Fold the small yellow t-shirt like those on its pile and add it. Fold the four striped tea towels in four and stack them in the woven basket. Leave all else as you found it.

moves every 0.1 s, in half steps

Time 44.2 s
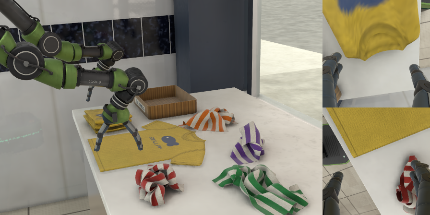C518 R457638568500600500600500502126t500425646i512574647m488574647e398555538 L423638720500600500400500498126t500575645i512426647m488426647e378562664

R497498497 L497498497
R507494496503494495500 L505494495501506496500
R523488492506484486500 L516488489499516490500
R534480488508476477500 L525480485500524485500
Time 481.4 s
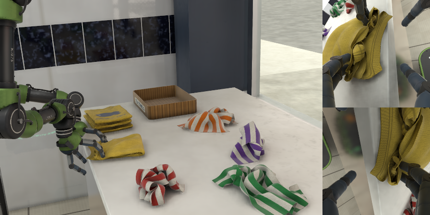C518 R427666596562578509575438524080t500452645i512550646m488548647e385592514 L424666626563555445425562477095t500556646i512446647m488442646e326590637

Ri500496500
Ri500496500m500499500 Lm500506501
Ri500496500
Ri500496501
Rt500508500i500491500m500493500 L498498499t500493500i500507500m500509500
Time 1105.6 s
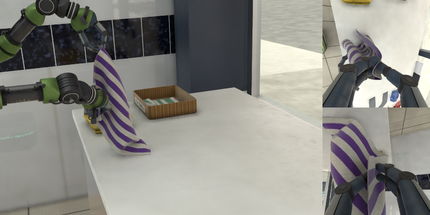C518 R438615593491562578401500489000t500491647i512506647m488506648e347567512 L443560610542590513588457517000t500507645i512498646m488495647e333565613

Rm500477488
hold
Ri500480490
Rt500521488i500486492m500483490
Rt500507495i500498497m500497496
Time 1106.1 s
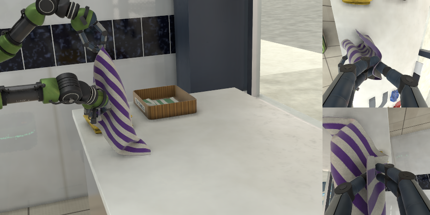C518 R438615593491562578401500489000t500491646i512506647m488506648e347567512 L443560610542590513588457517000t500507645i512498646m488495647e333565613

Rt500495498i500507499m500507498
Rt500492500i500508500m500508499
Rt500491501i500509501m500509500
Rt500495501i500505501m500505500
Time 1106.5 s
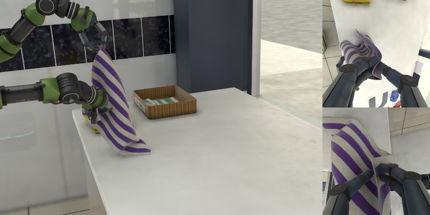C518 R438615593491562578401500489011t500485645i512514646m488513646e347567512 L443560610542590513588457517000t500507645i512498646m488495647e333565613

R500498494500504500500t500499500m500502500
R503496487500506500500i500499500
R505496482500510500500i500499500
R507494479502510499500
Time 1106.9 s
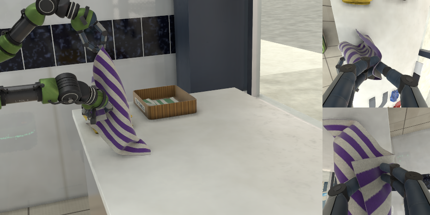C518 R438615591493562578400500491014t500484645i512515647m488515646e346567511 L443560610542590513589457517000t500507645i512498646m488495647e333565613

R509494479502512499500
R508494477500512500500
R506496477500512500500
R507496479500510500500
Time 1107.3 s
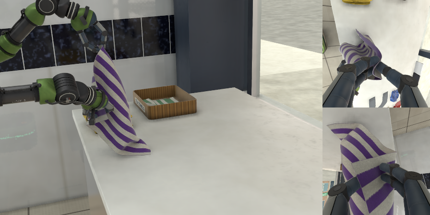C518 R440614588498561579400500498014t500484645i512515647m488515646e344567511 L443560610542590513588457517000t500507645i512498646m488495647e333565613

R504496484500508500500
hold
hold
hold
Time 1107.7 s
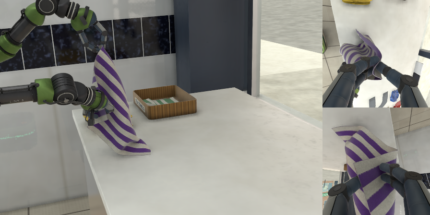C518 R441614586501561579400500501014t500484645i512515647m488515646e343567510 L443560610542590513588457517000t500507645i512498646m488495647e333565613

hold
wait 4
R502498493502504499500
R504498486504508499500
R507496479504510499500
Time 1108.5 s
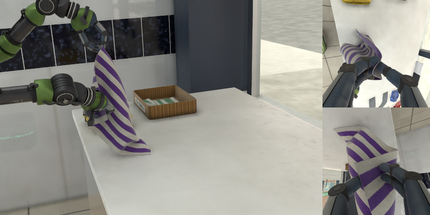C518 R442613585503560580400500504014t500484645i512515647m488515646e343567510 L443560610542590513588457517000t500507645i512498646m488495647e333565613

R506496477506510498500
R506496477506510498500
R506496477506512498500
R509496479506512498500
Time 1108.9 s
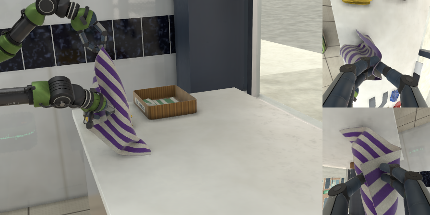C518 R443613581508558581400500509014t500484645i512515647m488515646e341567510 L443560610542590513588457517000t500507645i512498646m488495647e333565613

R507496479506512498500
R504496484
hold
R499498496
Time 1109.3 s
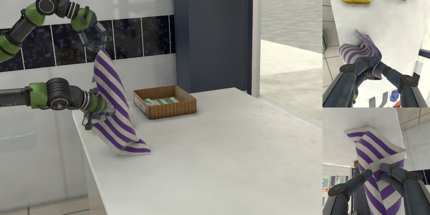C518 R444613579512556582401501514014t500484645i512515647m488515646e339567509 L443560610542590513589457517000t500507645i512498646m488495647e333565613

hold
hold
hold
hold
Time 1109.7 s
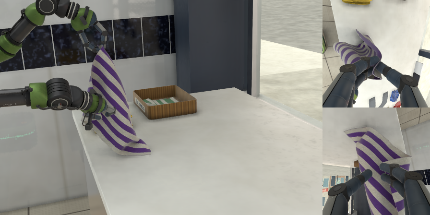C518 R444613579512556582401501514014t500484645i512515647m488515646e339567509 L443560610542590513588457517000t500507645i512498646m488495647e333565613

hold
hold
hold
hold
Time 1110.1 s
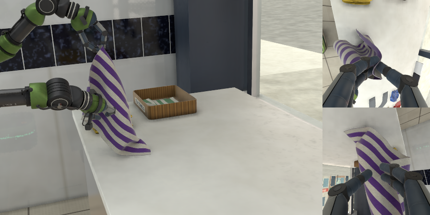C518 R444613579512556582401501514014t500484645i512515647m488515646e339567509 L443560610542590513588457517000t500507645i512498646m488495647e333565613

hold
hold
hold
hold
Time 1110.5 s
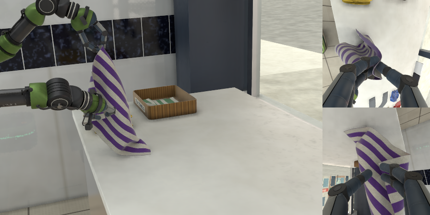C518 R444613579512556582401501514014t500484645i512515647m488515646e339567509 L443560610542590513588457517000t500507645i512498646m488495647e333565613

hold
hold
hold
hold
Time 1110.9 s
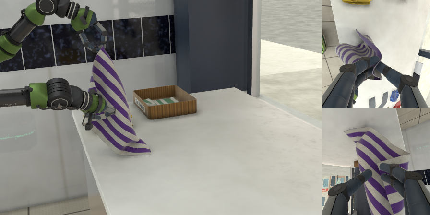C518 R444613579512556582401501514014t500484645i512515647m488515646e339567509 L443560610542590513588457517000t500507645i512498646m488495647e333565613

hold
hold
hold
hold
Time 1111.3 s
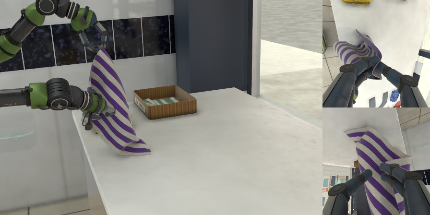C518 R444613579512556582401501514014t500484645i512515647m488515646e339567509 L443560610542590513588457517000t500507645i512498646m488495647e333565613

hold
hold
hold
hold
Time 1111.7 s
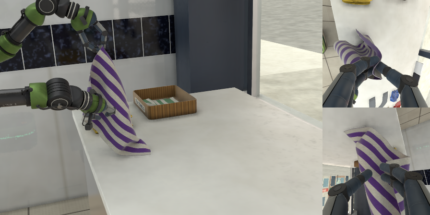C518 R444613579512556582401501514014t500484645i512515647m488515646e339567509 L443560610542590513588457517000t500507645i512498646m488495647e333565613

hold
hold
hold
hold
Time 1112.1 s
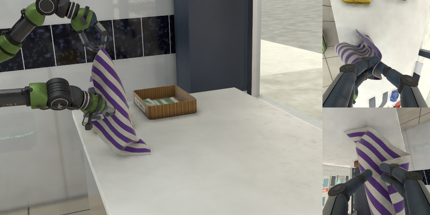C518 R444613579512556582401501514014t500484645i512515647m488515646e339567509 L443560610542590513588457517000t500507645i512498646m488495647e333565613

hold
hold
hold
hold
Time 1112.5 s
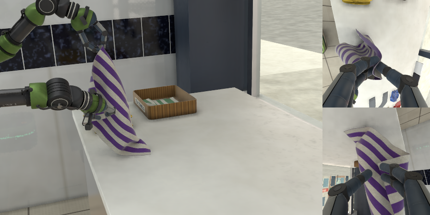C518 R444613579512556582401501514014t500484645i512515647m488515646e339567509 L443560610542590513588457517000t500507645i512498646m488495647e333565613

hold
hold
hold
hold
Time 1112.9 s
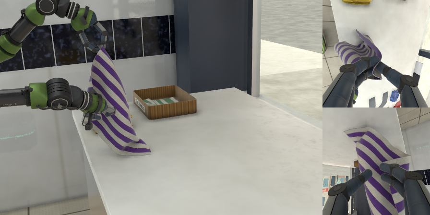C518 R444613579512556582401501514014t500484645i512515647m488515646e339567509 L443560610542590513588457517000t500507645i512498646m488495647e333565613

hold
hold
hold
hold
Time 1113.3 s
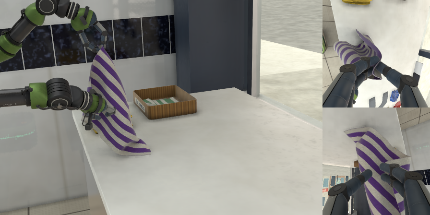C518 R444613579512556582401501514014t500484645i512515647m488515646e339567509 L443560610542590513588457517000t500507645i512498646m488495647e333565613

R497500503498494501500t500495500i500506500m500505500
R498502507496490501500t500487500i500513500m500513500
R497502511496486501500m500512500
R497502513494484502500
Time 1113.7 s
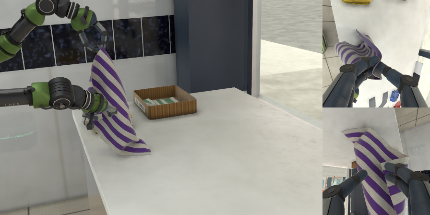C518 R444613580507558581400500509036t500473645i512525647m488526646e341567510 L443560610542590513588457517000t500507645i512498646m488495647e333565613

R496502514494482502500
R496502514494482502500
R492504517496482501500
R491502519496482499500
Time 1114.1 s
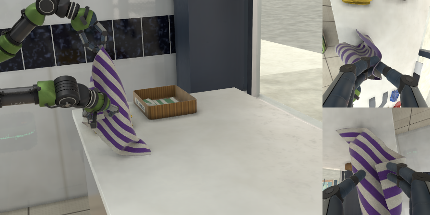C518 R443614583499560580400500499040t500471645i512528647m488528646e344567511 L443560610542590513588457517000t500507645i512498646m488495647e333565613

R490502522496484499500
R488502522496484499500
R488502522498488501500
R490502524500490500500
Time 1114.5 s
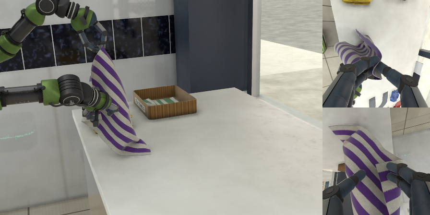C518 R442614586493562579400500491040t500471645i512528647m488528646e347567512 L443560610542590513588457517000t500507645i512498646m488495647e333565613

R490502524
R490500524500494500500
R490500524
R490500522500496500500
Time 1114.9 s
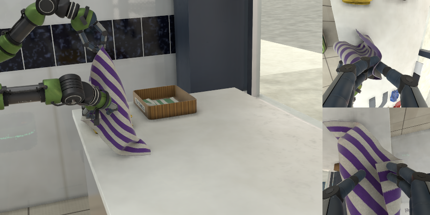C518 R440615590490561578401500488040t500471645i512528647m488528646e348567512 L443560610542590513588457517000t500507645i512498646m488495647e333565613

R492500517
hold
hold
hold
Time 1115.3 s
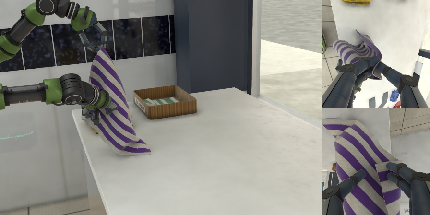C518 R440615591490561578401499487040t500471645i512528647m488528646e349567513 L443560610542590513588457517000t500507645i512498646m488495647e333565613

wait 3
L494498516499496498500
L493500533498490499500
L490500546495488497500
L490498553493486498500
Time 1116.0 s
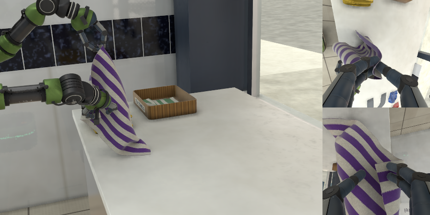C518 R440615591490561578401499487040t500471645i512528647m488528646e349567513 L442561614542590513588456521000t500507645i512498646m488495647e332565614

L488498553493486498500
L488498553493486498500
L488500553495484497500
L488500553495484497500
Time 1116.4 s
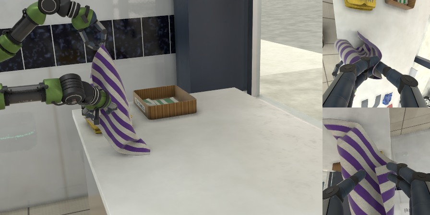C518 R440615591490561578401499487040t500471645i512528647m488528646e349567513 L441560622542590513585456529000t500507645i512497646m488495647e331565615

L488498553495484497500
L488498553495486497500
L488498553493486498500
L489498551495486497500
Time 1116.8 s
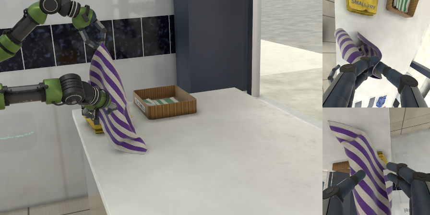C518 R440615591490561578401499487040t500471645i512528647m488528646e349567513 L440561630542590513582456537000t500507645i512497646m488495647e329566617

L492498538
L493498521498494499500
hold
hold
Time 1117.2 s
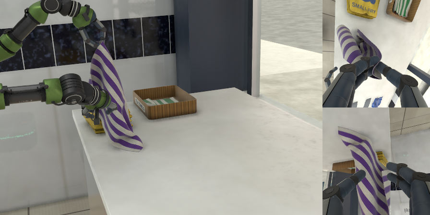C518 R440615591490561578401499487040t500471645i512528647m488528646e349567513 L439560635542590513580456541000t500506645i512497646m488495647e329566617

hold
hold
hold
hold
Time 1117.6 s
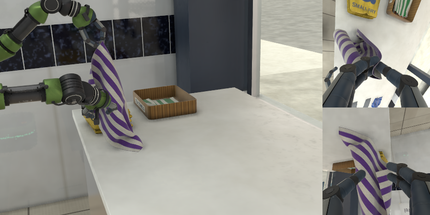C518 R440615591490561578401499487040t500471645i512528647m488528646e349567513 L439560635542590513580456541000t500506645i512497646m488495647e329566617

hold
hold
hold
hold
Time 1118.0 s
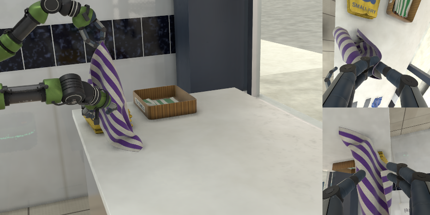C518 R440615591490561578401499487040t500471645i512528647m488528646e349567513 L439560635542590513580456541000t500506645i512497646m488495647e329566617

hold
hold
hold
hold
